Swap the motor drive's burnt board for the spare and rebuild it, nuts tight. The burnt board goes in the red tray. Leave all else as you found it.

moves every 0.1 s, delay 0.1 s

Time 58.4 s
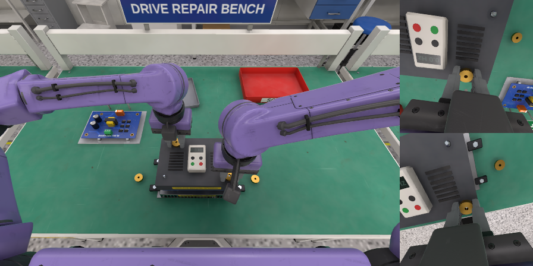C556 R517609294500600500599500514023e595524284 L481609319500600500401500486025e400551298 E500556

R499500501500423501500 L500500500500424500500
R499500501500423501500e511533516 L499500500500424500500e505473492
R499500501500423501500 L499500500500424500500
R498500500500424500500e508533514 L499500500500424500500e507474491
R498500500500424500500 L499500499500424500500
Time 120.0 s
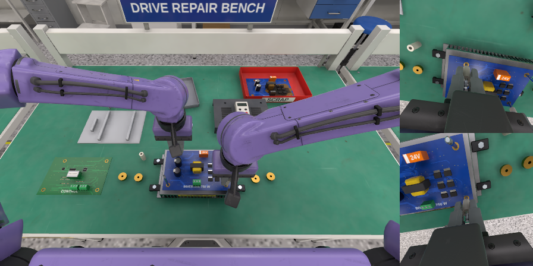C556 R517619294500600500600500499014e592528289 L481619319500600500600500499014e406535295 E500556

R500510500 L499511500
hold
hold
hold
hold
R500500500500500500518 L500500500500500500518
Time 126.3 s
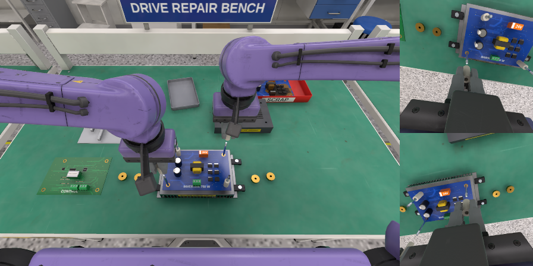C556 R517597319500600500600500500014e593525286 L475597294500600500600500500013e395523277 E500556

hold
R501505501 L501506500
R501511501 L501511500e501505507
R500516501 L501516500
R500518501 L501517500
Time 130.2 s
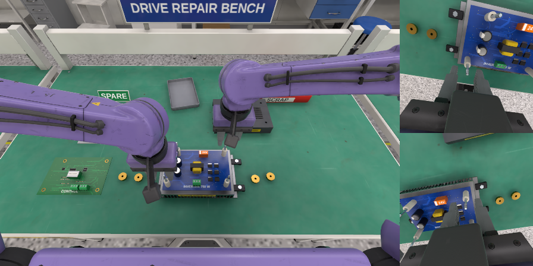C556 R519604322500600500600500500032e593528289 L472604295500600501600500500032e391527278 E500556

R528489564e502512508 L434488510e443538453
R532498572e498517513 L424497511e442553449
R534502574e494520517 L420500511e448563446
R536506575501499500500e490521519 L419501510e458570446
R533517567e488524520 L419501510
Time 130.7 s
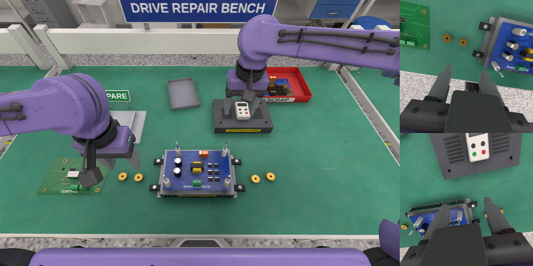C556 R530599348499600499600501500064e593535294 L446599299501600501600499500052e369547256 E500556

R527533554e489527520 L419501511
R518542537501500499500e492527517 L418502511
R510540520 L418504511
R504529509 L423514510e502549469
R501517502 L431529508e505543470
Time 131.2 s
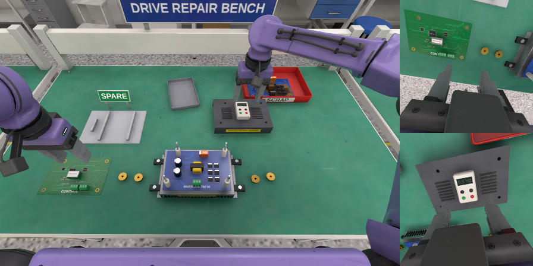C556 R539612365500600499600500500064e589544300 L413599303502600501600498500052e364575239 E500556

L447545506e507535474
L466557503
R500501500 L482557501
L493547500
L498531500
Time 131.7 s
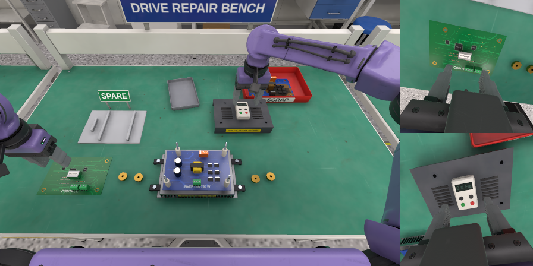C556 R539614366500600500600500500064e590545300 L396617305501600500600499500052e367588230 E500556

L500516500500500501500
hold
hold
hold
hold
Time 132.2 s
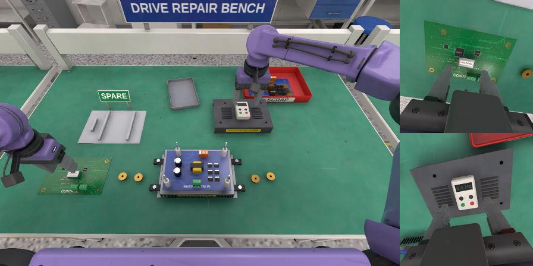C556 R539614366500600500600500500064e589545300 L396623306500600500600500500052e368590230 E500556

L500508500
L500516500
L500527500
L500534499e509520494
L500532499e509521494
L501526499e508518495
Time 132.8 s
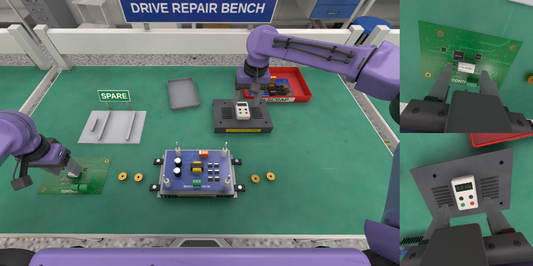C556 R539614366500600500600500500064e589545300 L396632305500600500600500500052e370596228 E500556

L501515500
L501508500500500500468
hold
hold
L500500500
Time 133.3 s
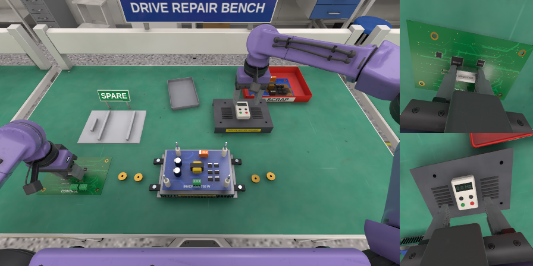C556 R539614366500600500600500500064e589545300 L396637305500600500600500500035e371598227 E500556

L500499500
L500493500
L500485500
L500469500
L500454500e490475510
L500439500e488468513
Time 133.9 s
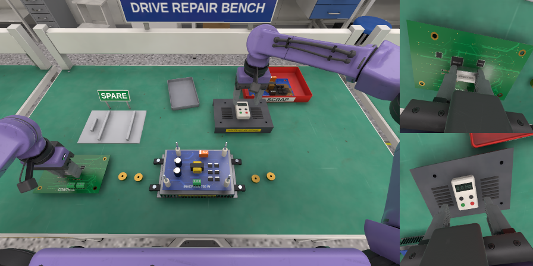C556 R539614366500600500600500500064e589545300 L396629305500600500600500500035e369593228 E500556

L501431500
L507429500
L517434500
L536451500
L554469500
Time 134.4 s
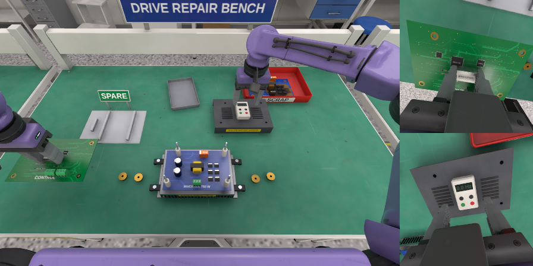C556 R539614366500600500600500500064e589545300 L401603306500600500600500500035e365577236 E500556

L568485500
L575493500
L578498499
L579500499
L579501499
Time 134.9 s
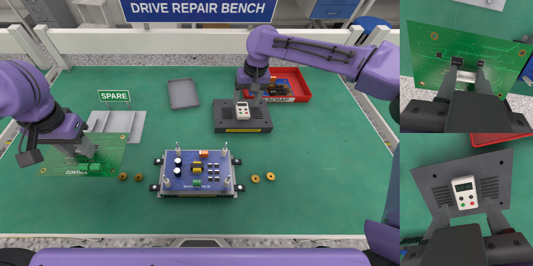C556 R539614366500600500600500500064e589545300 L430599306499600500600501500035e366556253 E500556

L579501500
L580500500
L580500500e551453555
L580500499e558460553
L580500499e563467550
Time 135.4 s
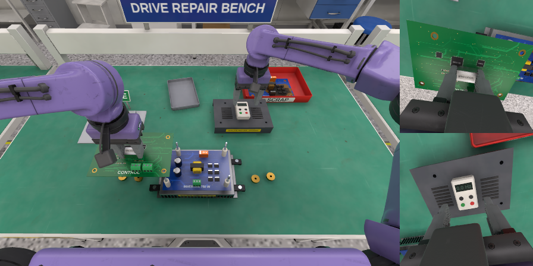C556 R539614366500600500600500500064e589545300 L461599306499600500600501500035e384534275 E500556

L580500499e567472545
L579501499e569478539
L571504499e564486532
L559507500e554493524
L540512500
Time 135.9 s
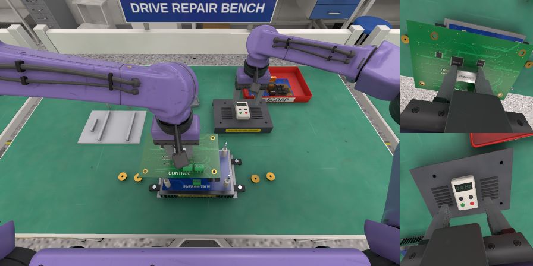C556 R539614366500600500600500500064e589545300 L490600305499600499600501500035e411525291 E500556

L522514501
L509512501
hold
hold
hold
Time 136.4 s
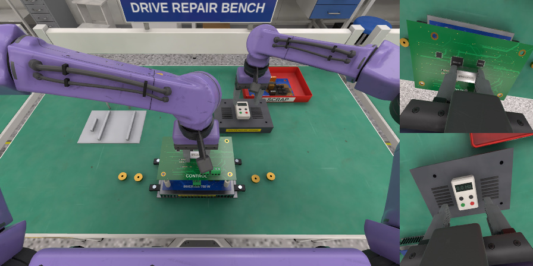C556 R539614366500600500600500500064e589545300 L496604305500600500600500500035e417526294 E500556

hold
hold
L500502500
L499504500
L500506500
L500507500
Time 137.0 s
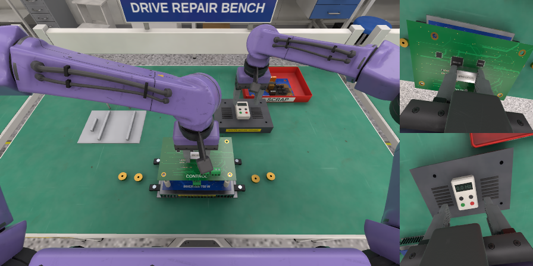C556 R539614366500600500600500500064e589545300 L496605305500600500600500500035e417526294 E500556

L500507500
L500507500
L500506500
L500506500
L500506500
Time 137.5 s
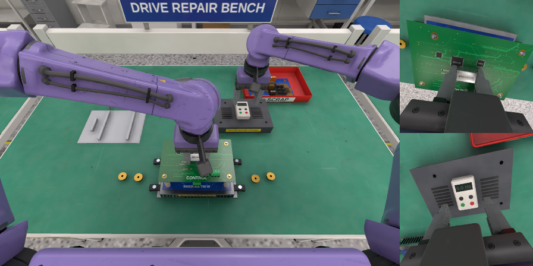C556 R539614366500600500600500500064e589545300 L496608305500600500600500500035e417527295 E500556

L500507500
L500507500e499505504
L500507500
L500506500
L500506500
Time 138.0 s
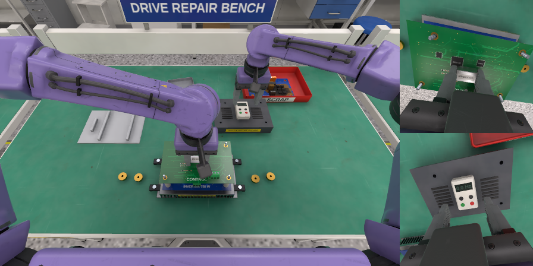C556 R539614366500600500600500500064e589545300 L496611305500600500600500500035e418529296 E500556

L500506499
L500507499
L499507500
L499507500
L500506500
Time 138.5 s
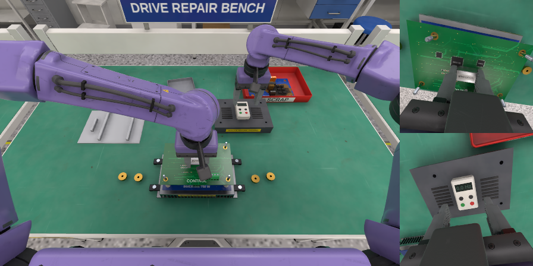C556 R539614366500600500600500500064e589545300 L496614305500600500600500500035e418530297 E500556

L500505499
hold
hold
L500500500
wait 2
R500507500 L500500500500500500517
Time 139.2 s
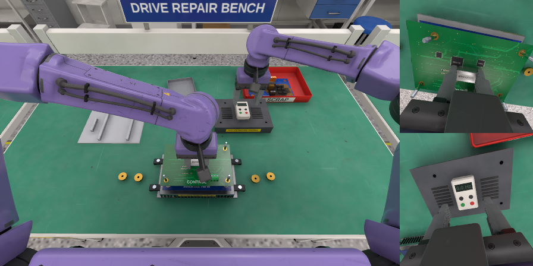C556 R539614366500600500600500500064e589545300 L496616305500600500600500500035e418530297 E500556

R500515500 L500499500
R500527500 L500494500
R499533501 L500485500e496496496
R499532501 L499470500500501500500e492491491
R499525500 L497459499500503500500e488487487
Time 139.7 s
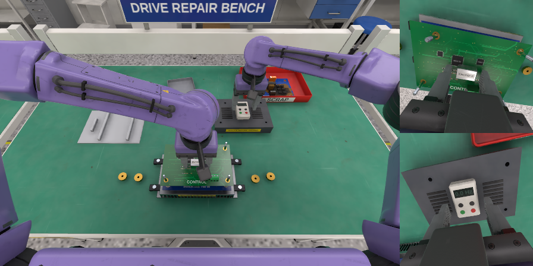C556 R539624366500600499600500500064e589548302 L496611305500600500600500500052e417529296 E500556

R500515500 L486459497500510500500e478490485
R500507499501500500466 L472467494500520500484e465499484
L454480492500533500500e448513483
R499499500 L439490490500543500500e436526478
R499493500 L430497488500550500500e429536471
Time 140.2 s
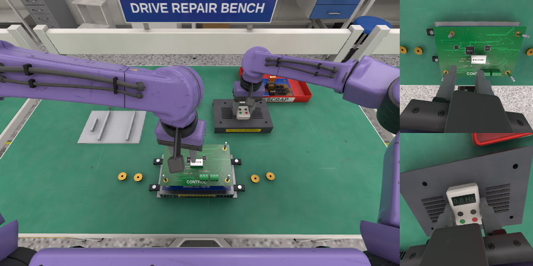C556 R539628366500600500600500500047e589550302 L484599303501600500595500469036e402530289 E500556

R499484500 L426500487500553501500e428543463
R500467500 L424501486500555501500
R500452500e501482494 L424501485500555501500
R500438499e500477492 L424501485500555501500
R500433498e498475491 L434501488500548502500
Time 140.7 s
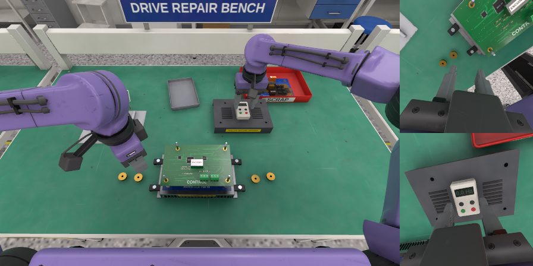C556 R539615366500600501600500500039e589545300 L454599298502600500548500413036e374548270 E500556

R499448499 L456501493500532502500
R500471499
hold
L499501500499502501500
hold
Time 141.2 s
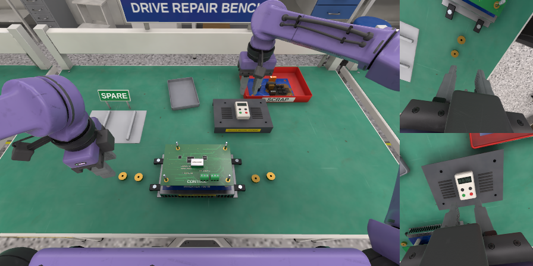C556 R539601366500600500600500500030e588539298 L443599296500600500522500403036e368556259 E500556

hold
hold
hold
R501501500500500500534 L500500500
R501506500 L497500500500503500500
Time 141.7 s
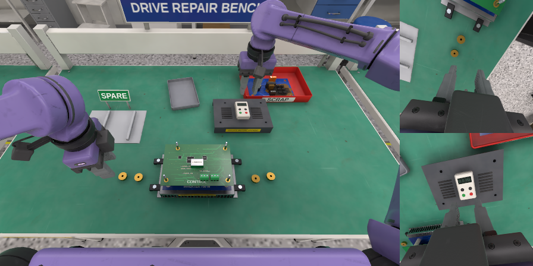C556 R539601366500600500600500500032e589539298 L443599296500600500522500402036e368556259 E500556

R500512500 L493500500500505500500
R500523500
R500530501
R501526501
hold
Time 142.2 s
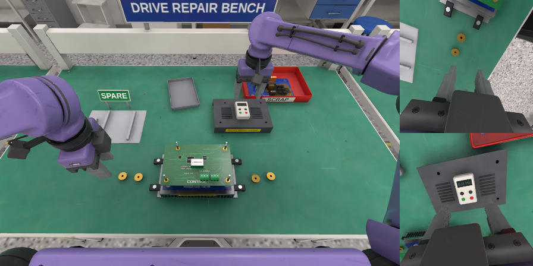C556 R539610366500600500600500500064e589542300 L441599296500600500518500402036e368557258 E500556

L500500500
hold
hold
hold
R500505500
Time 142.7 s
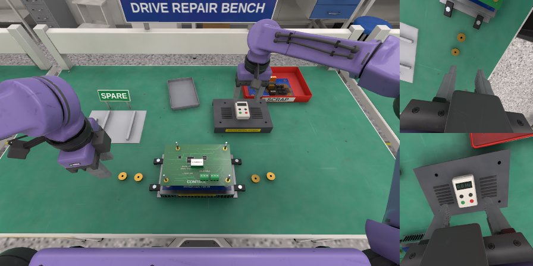C556 R539611366500600500600500500064e589543300 L441599296500600500518500402036e368557258 E500556

R500512500
R499523500e501513505 L500500500
R499532500
R499535500499500500500
R500533500
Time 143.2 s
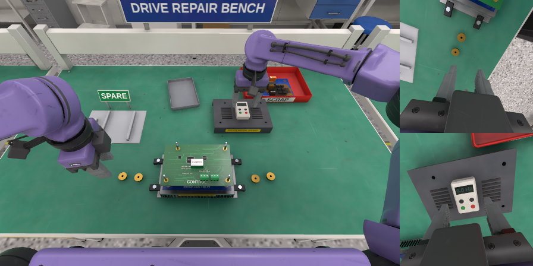C556 R539620366500600500600500500064e589547301 L441599296500600500518500402036e367557258 E500556

R500526500
R500519499
R500511499
R500505500500500500466
hold
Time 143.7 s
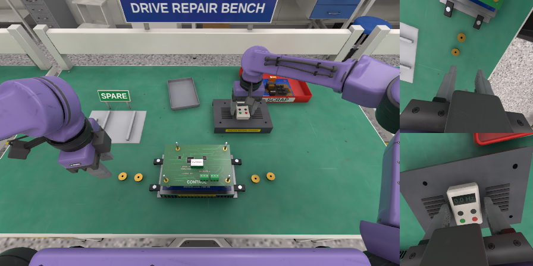C556 R538628366500600499600500500058e588550303 L441599296500600500518500402036e367557258 E500556

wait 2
R500499500
R500493500
R500484500
R500468500e502488495
R500452500e502483493
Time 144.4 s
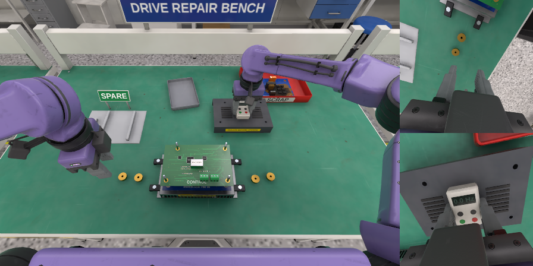C556 R538625366500600499600500500047e588548302 L441599296500600500518500402036e367557257 E500556

R500437499e501477491
R498428497e498471489
R491428488e497468487
R483435476
R472452460
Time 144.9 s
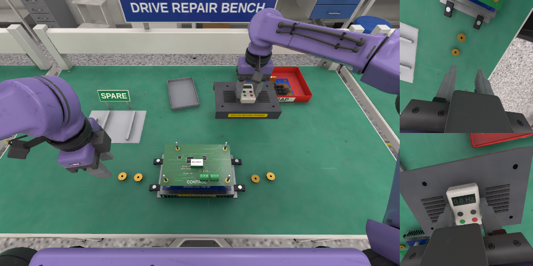C556 R537600364500600499600500500047e588537297 L441599296500600500518500402036e367557258 E500556

R463470447e502473483
R458486439e501477485
R455494435e499480487
R454498434e494480488
R454500433e489480490
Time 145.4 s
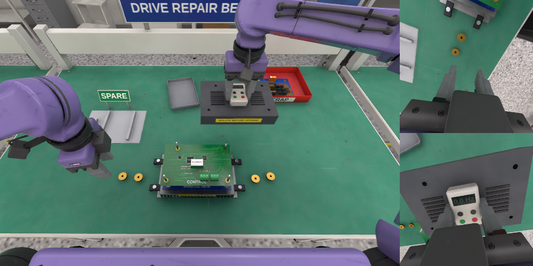C556 R522590343500600500600500500047e588527291 L441599296500600500518500402036e367557258 E500556

R454500433e485480491
R454500433e481480491
R456500435e477481492
R459502439e475482493
R468509452e478488497
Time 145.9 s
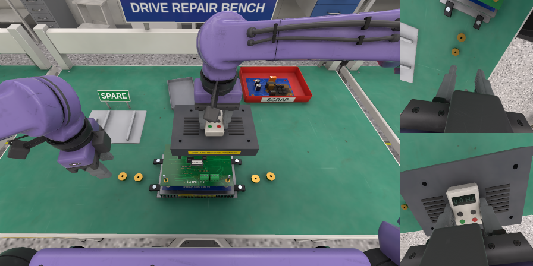C556 R504590317500600500600500500047e580519288 L441599296500600500518500402036e367557258 E500556

R477517466e483495502
R487522481
R494522491
R499516497
R500508499
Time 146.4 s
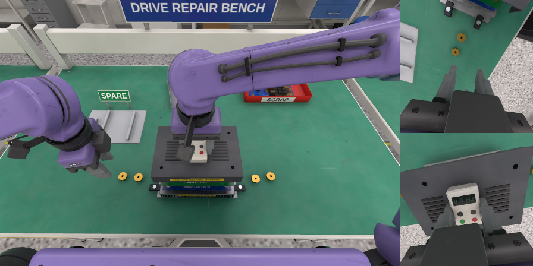C556 R496597306500600499600500500047e575519289 L441599296500600500518500402036e368557258 E500556

hold
hold
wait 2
R500500500
R500503500501501500500
R500505500
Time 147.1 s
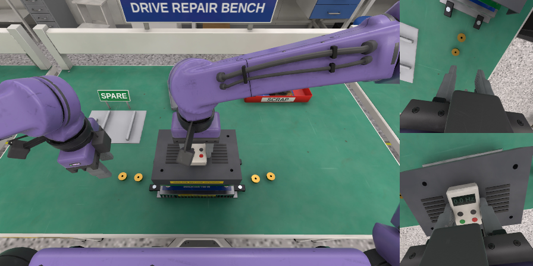C556 R496598306500600499600500500047e575519289 L441599296500600500518500402036e367557258 E500556

R500506500
R500507499
R500507499
R500507500
R500507500
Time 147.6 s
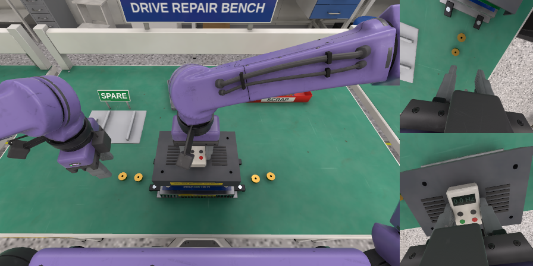C556 R496601306500600500600500499047e574519290 L441599296500600500518500402036e367557258 E500556

R500507500
R500507500e500505504
R500506500
R500506500
R500506499
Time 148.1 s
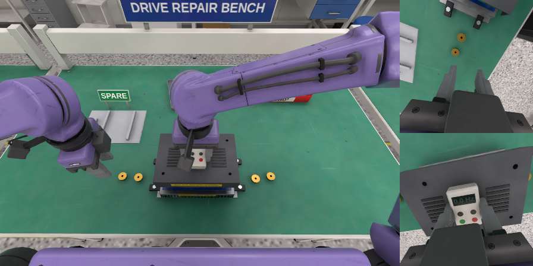C556 R496604306500600500600500500047e574521291 L441599296500600500518500402036e368557258 E500556

R500507499
R500507500
R501507500
R501507500
R500507499
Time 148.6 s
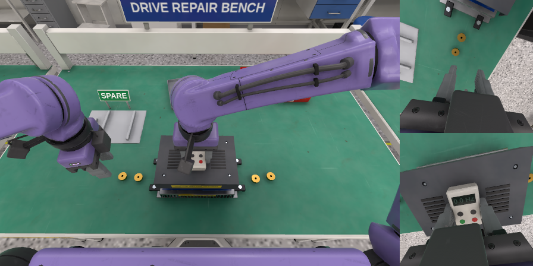C556 R496607306500600500600500500047e573521292 L441599296500600500518500402036e368557258 E500556

R500505500
hold
hold
hold
R500500500500500500517 L505499504500503500500
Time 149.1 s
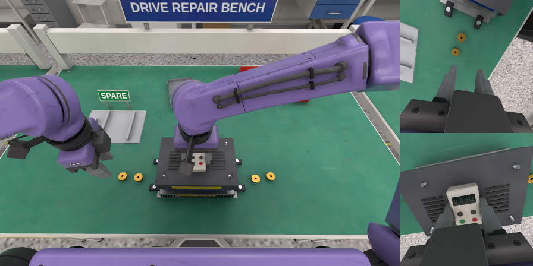C556 R496609306500600500600500500047e573522293 L441599296500600500518500402036e368557258 E500556

R500499500 L510498509500505500500
R500494500 L519504517500509500500
R501486500 L524513521500512500500
R503476500500498500500e509494493 L521533518500512500500
R507470499500495500472e514494491 L514551511500509500500
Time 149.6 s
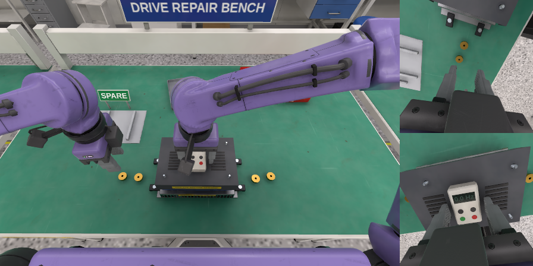C556 R496606306500600500600500500064e573521292 L447601302500600499508499400036e370554265 E500556

R519476498500487500500e527501493 L506562505500506499500
R533485497500476500500e540509493 L502563501501504499500
R550494496500464500500e557521492 L501551500501503499500
R564498496500455500500e568530486 L501537499
R573500496500448500500e575539479 L501521499
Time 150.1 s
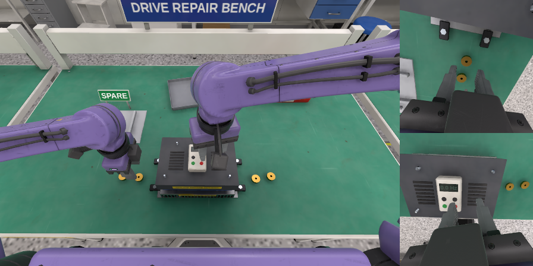C556 R510598305500600500594500535036e591525288 L449625304500600499500499400036e372561271 E500556

R576502495500445500500e575544470
R573509495500444499500e569550466
R567519494500444499500
R552537496500448499500 L500500500
R536552497500453499500
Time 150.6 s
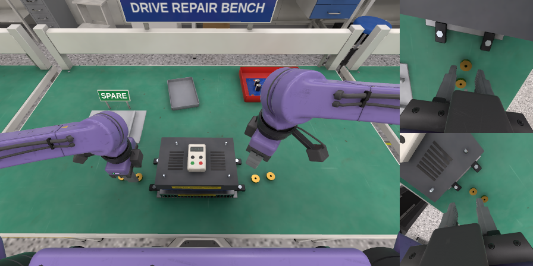C556 R538603303499600500544500590036e618545275 L449627304500600500499500400036e372562271 E500556

R520561498500462499500
R509560498500469499500e505533504
R502548499500478499500e502525507
R500534499501485499500
R500519499
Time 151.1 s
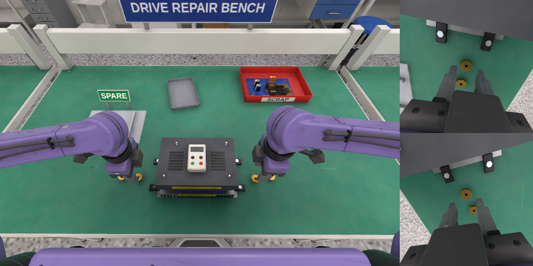C556 R543625303500600500503500600036e621557275 L449627304500600500499500400036e372562271 E500556

hold
R500503500
hold
hold
hold
R500505500 L500505500
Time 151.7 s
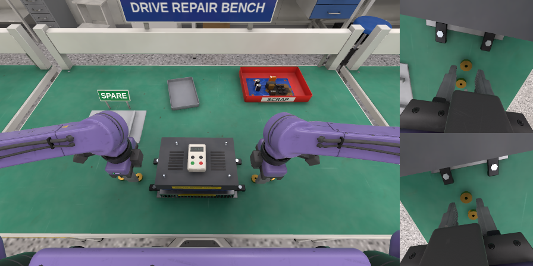C556 R543627303500600500500500600036e621558276 L449627304500600500499500400036e372562271 E500556

R500512500 L499512499
R500520500499500500500 L499520499
R500525500 L499525499500500501500
R500524500 L499524500
R500520500 L500520500
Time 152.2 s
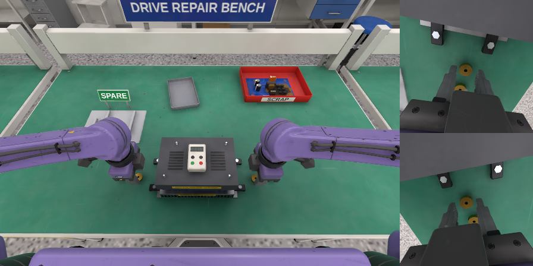C556 R543634303500600499501501600036e621561277 L449634303500600500499500400036e372564272 E500556

R500512499 L500512500
R500506500500500501477 L500506499500500500477
hold
hold
hold
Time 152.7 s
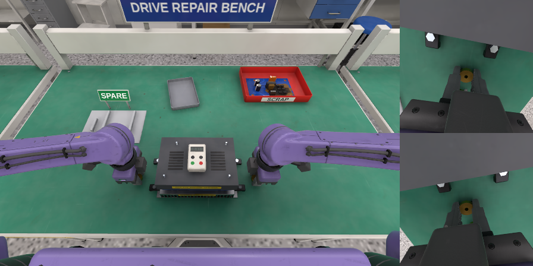C556 R543637303499600499500501600023e621562278 L449637303499600500499500400023e373565273 E500556

R500499500 L500499501
R500493500500499500500 L500493501
R500484500501497500500 L500483501500497500500
R500466500501491500500e503490494 L500466500500490500500e498490494
R500450500500483500500e503484492 L500450499500482500500e498484493
R500435500500475500500e502479491 L500435499500475500500e499477492
